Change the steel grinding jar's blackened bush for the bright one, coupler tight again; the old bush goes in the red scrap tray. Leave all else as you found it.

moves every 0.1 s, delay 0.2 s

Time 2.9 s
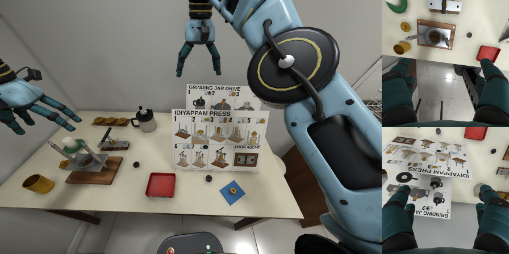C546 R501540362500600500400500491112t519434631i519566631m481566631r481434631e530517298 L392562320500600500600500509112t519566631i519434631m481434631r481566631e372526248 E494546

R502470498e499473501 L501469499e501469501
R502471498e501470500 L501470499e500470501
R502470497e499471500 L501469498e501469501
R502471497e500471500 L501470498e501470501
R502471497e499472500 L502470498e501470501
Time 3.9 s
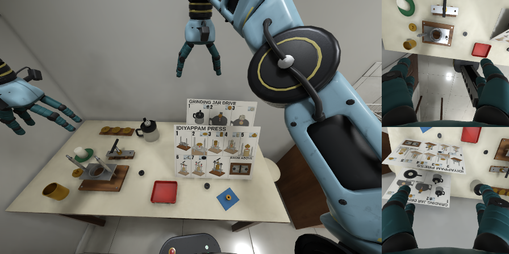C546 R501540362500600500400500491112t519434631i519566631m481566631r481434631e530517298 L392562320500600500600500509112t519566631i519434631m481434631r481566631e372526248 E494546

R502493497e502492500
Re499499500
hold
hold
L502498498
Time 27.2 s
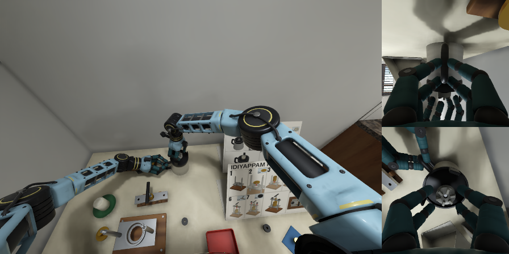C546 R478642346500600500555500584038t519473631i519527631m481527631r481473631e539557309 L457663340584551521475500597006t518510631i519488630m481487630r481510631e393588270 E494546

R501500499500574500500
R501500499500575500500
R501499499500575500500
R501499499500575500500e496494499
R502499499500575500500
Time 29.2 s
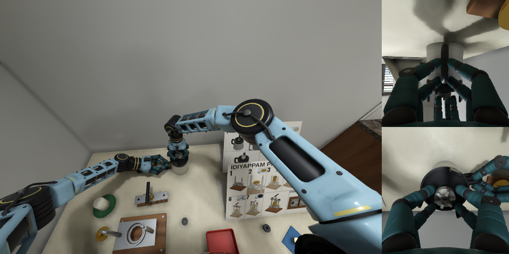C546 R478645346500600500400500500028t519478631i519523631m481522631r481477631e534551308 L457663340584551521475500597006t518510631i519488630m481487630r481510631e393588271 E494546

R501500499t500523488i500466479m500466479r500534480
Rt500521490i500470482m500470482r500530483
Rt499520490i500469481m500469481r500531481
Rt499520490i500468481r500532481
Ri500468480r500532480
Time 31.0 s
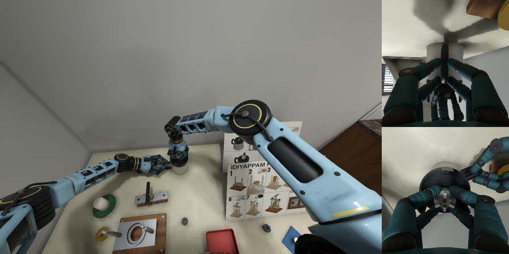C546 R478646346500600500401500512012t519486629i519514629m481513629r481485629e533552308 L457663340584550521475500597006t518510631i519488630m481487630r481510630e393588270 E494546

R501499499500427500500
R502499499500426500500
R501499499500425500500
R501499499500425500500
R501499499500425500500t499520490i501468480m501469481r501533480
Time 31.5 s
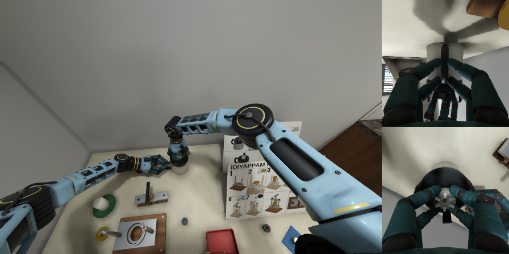C546 R478646345500600500431500428012t520486629i519514629m481513629r481485629e536555308 L457663340584550521475500597006t518510631i519488630m481487630r481510630e393588270 E494546

R501499499500426501500
R501499499500426501500
R501499498500426500500
R501499498500425500500
R501499498500425500500
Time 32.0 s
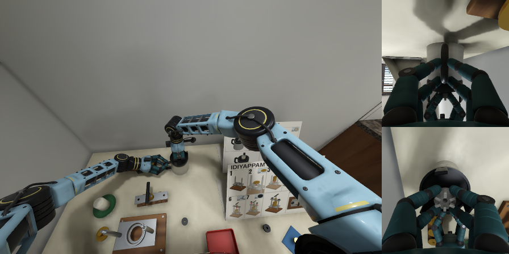C546 R478646346500600500527500404012t520486629i519514629m481513629r481485629e537557309 L457663340584550521475500597006t518510631i519488630m481487630r481510630e393588270 E494546

R501499499500425501500
R501499499500425501500
R501499499500425501500
R501499499500425500500t498519491i501468480m501470481r501532480 Lt500473485m501542468r501458460
R501499498500425500500
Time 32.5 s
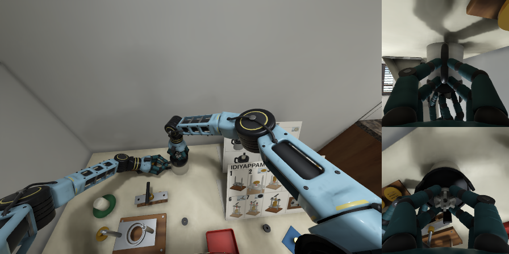C546 R478646346500600499597500475012t520486629i519514629m481513629r481485629e538559309 L457663340584550521475500597006t518510631i519488630m481487630r481510630e393588270 E494546

R501499498500425500500
R501499498500425501500
R501499499500426501500i501468480m501469481r501532480
R501500499500426501500
R501500499500425500500e498500499
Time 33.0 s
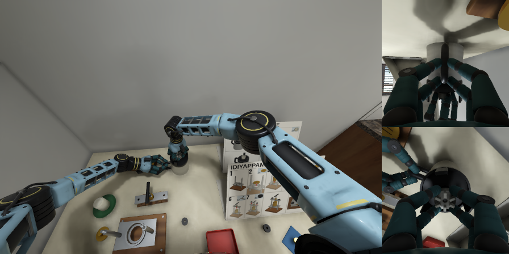C546 R478646345501600500570500571012t519486629i519514629m481513629r481485629e538560309 L457663340584550521475500597006t519510631i519488630m481487630r481510630e393588270 E494546

R501499498500425500500
R500499498500425500500
R501498498500427500500t499515493i501475486m501476486r501525486
R501498499500439500500t500505498i500491496m500491496r500509496
R501498499500453500500t500499500i500501500m500501500r500499500
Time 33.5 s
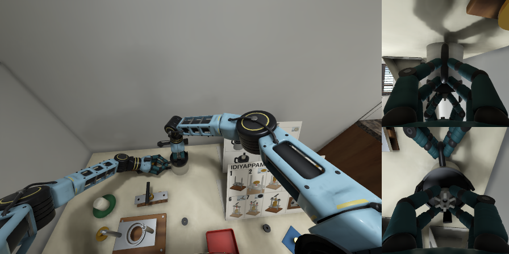C546 R478646346500600500474500597012t519486629i519514629m481513629r481485629e539560309 L457663340584550521475500597006t519510631i519488630m481487630r481510630e393588270 E494546

R501498499500471500500t500497500i500503500m500503500r500497500
Rt500496500i500504500m500504500r500496500
Rt499490501i500510501m500511501r500491501
Rt499489501i500511501m500512501r500489501
Rt499493501i500507501m500510501r500493501
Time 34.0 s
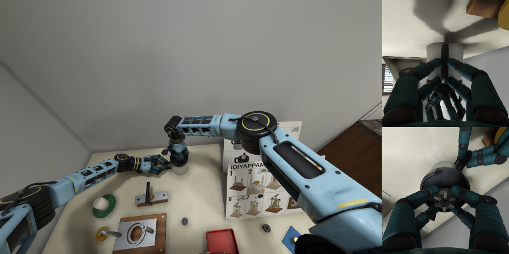C546 R478645346501600500423500564019t519482629i519517629m481517629r481481629e539561309 L457663340584550521475500597006t519510631i519488630m481487630r481510630e393588270 E494546

Rt500498501m500504501r500497501
hold
hold
R501500498
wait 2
R502495499500514501500
R502491499500530501500
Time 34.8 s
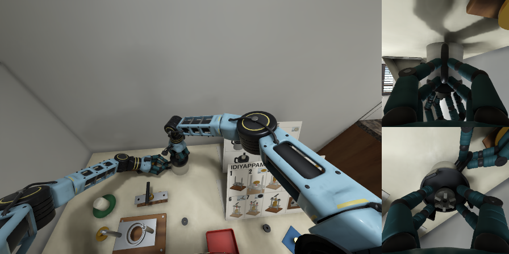C546 R478645346500600500422500563037t519473631i519526631m481527631r481473631e539561309 L457663340584551521475500597006t519510631i519488630m481487630r481510630e393588270 E494546

R501489499500549500500
R501489499500562500500
R501492499500569500500
R501495499500573500500
R502498499500574500500
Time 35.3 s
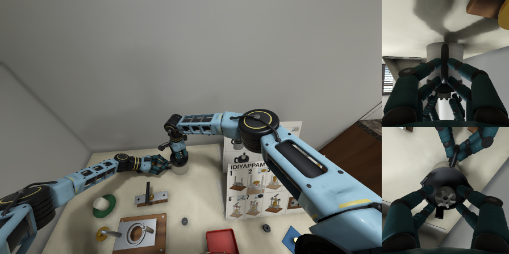C546 R478643345500600500456500590037t519473631i519526631m481527631r481473631e540559309 L457663340584551521475500597006t519510631i519488630m481487630r481510630e393588270 E494546

R501499499500575500500e497496499
R501500498500574500500
R501499498500574500500
R501499499500574500500
R501499499500575500500
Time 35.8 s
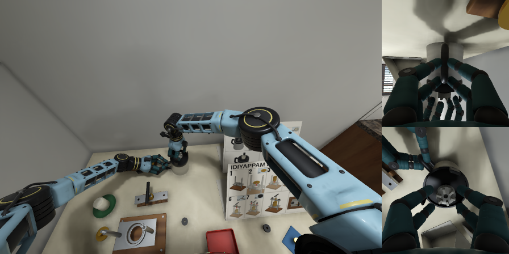C546 R478642345500600500555500584037t519473631i519526631m481527631r481473631e539558309 L457663340584551521475500597006t519510631i519488630m481487630r481510630e393588270 E494546

R501500499500575500500
R502500499500575500500
R502500499500575500500
R502499499500574500500
R501499498500574500500e495495500
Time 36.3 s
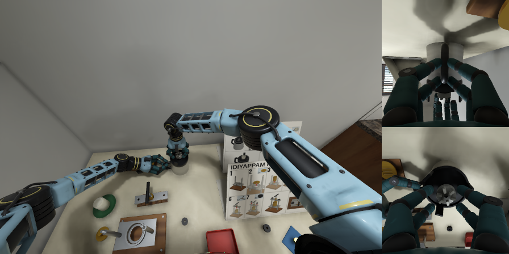C546 R478642346500600499600500495037t519473631i519526631m481527631r481473631e539557309 L457663340584551521475500597006t519510631i519488630m481487630r481510630e393588270 E494546

R501499498500574499500
R501499499500575499500
R501499499500575500500
R501500499500575500500
R501499499500574500500
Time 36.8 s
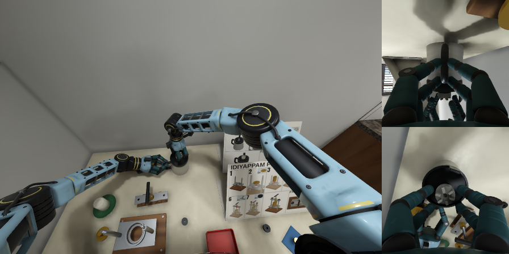C546 R478642345500600500547500412037t519473631i519526631m481527631r481473631e538555309 L457663340584551521475500597006t519510631i519488630m481487630r481510630e393588271 E494546

R501499499500574500500
R501500499500574500500
R501502498500575500500
R501504498500575500500
R502506499500575500500
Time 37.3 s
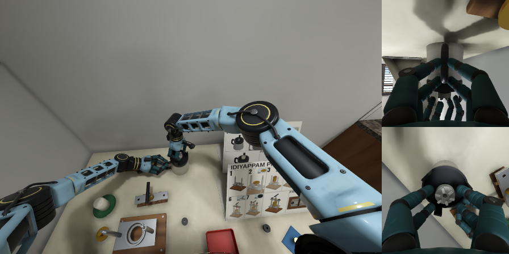C546 R478642346500600500447500415037t519473631i519526631m481527631r481473631e537553309 L457663340584551521475500597006t519510631i519488630m481487630r481510630e393588270 E494546

R502507499500572500500t500506500i500495500m500494500r500506500e492500498
R501507499500561500500t500504499i500496499m500496499r500505499e493500497
R501506499500547500500t500513496i500480494m500480494r500521494e492502498
R501504499500529500500t500504500i500496501m500496500r500505500
Rt500502501i500499502m500498501r500499501 Lt499474485i501543462m501542468r501458459
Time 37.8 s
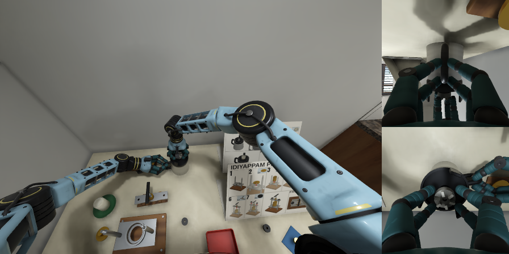C546 R478645345500600500400500499031t519477631i519524630m481524631r481476631e535553308 L457663340584551521475500597006t519510631i519488630m481487630r481510630e393588270 E494546

Rt500502500i500496500m500496499r500506499
Rt500515494i500476489m500476489r500525489
Rt500525487i500463476m500463477r500538476
Rt500518491i500472484m500472485r500530483
R501499499500493501500t500515492i500474485m500474486r500528484
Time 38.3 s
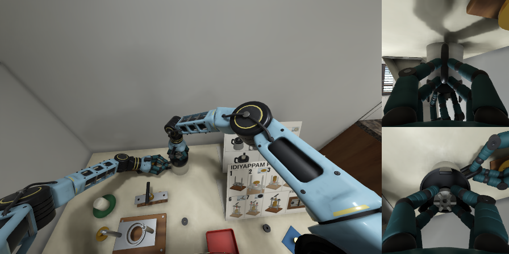C546 R478646346500600500403500524015t519484629i519515630m481515629r481484630e534553308 L457663340584551521475500597006t518510631i519488630m481487630r481510630e393588270 E494546

R501499498500480501500t499514494i500475486m500475487r500527485
R501499498500463501500
R501499498500448500500
R501500499500438500500t499516493i500473485m500473485r500530483
R501500499500433500500t499519490i500469480m500469481r500533479
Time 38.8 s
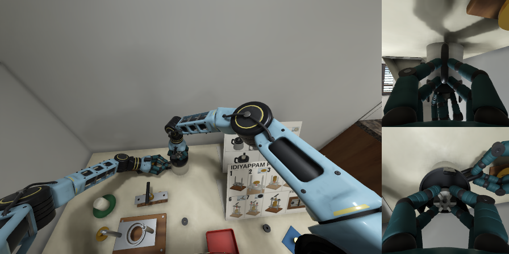C546 R478646345500600500400500507012t519486629i519514629m481514629r481485629e534553308 L457663340584551521475500597006t518510631i519488630m481487630r481510630e393588270 E494546

R502500499500431500500t499522488i500466477m500466477r500536475
R501500499500431500500i500465475m500465475r500538473
R501499499500431500500m500465476
R501499498500430500500r500537474
R501499498500430500500 L501499499501500500500
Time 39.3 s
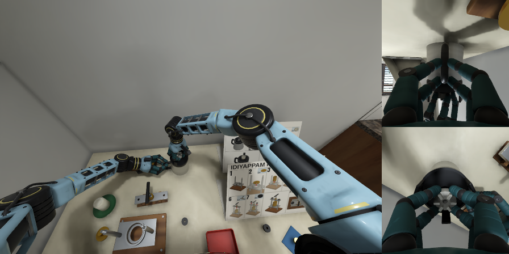C546 R478646346500600500433500426011t519486628i519513629m481513629r481486629e536556309 L457663340584551521475501597006t518510631i519488630m481487630r481510630e393588270 E494546

R501499499500430500500
R501499499500430500500
R501499499500430500500
R501499499500430501500
R501499499500430501500
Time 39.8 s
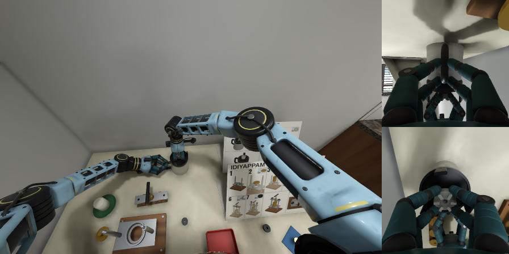C546 R478646346500600499524499403011t519486628i519513629m481513629r481486629e537558309 L457663340584551521475500597006t518510631i519488630m481487630r481510630e393588270 E494546

R501499499500430501500
R501499498501430500500
R501499498501431500500
R501499498500431500500e499500499
R501499499500430501500
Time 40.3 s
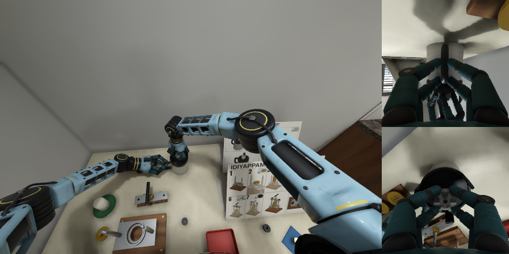C546 R478646346500600499594499465011t519486628i519513629m481513629r481486629e538559309 L457663340584551521475500597006t518510631i519488630m481487630r481510630e393588270 E494546

R501499499500430501500
R501499499500430501500
R501499499500430500500r501538473
R501499499500430500500
R501499499500430500500
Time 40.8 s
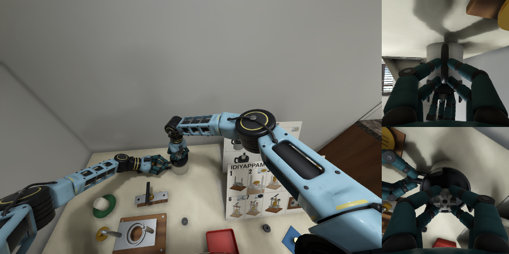C546 R478646346500600500581500558011t519486628i519513629m481513629r481486629e538559309 L457663340584550521475500597006t518510631i519488630m481487630r481510630e393588270 E494546

R501499498500430500500
R501499498500430501500
R501499498500430501500
R501499499500430500500
R501498499500437500500t499511495i500480490m500480490r500522489
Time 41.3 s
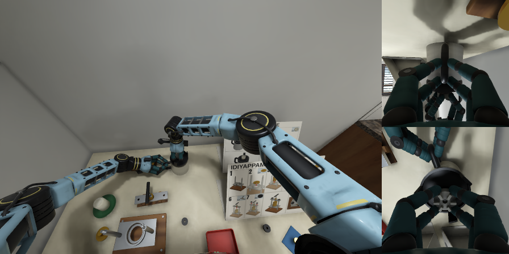C546 R478646345501600500498500600011t519486628i519513629m481513629r481486629e539561309 L457663340584550521475500597006t518510631i519488630m481487630r481510630e393588270 E494546

R501498498500449500500t500500501i500499500m500500499r500499500
R501498498500465500500t500498500i500502500m500502500r500498500
Rt500496500i500504500m500504500r500497500
Rt500492500i500508500m500508501r500493500
R501499499t499489502i500510501m500511502r500490501
